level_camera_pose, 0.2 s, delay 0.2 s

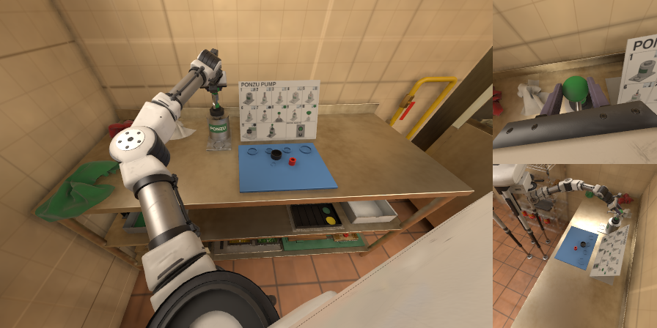R -148 274 783, -12 61 79, 99 0 15, 46. Base. Head -24 44. Camera 1421, 0 70 72, 100 0 0
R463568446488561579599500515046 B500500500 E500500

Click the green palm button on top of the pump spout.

R463574447488562577599500515037
